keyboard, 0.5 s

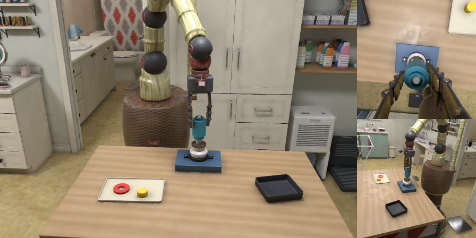R 76 491 1156, 0 100 1, -100 0 -6, 52. Base. Camera 1545, 0 39 92, 100 1 0

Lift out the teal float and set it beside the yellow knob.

> a1 r82 s1 x6
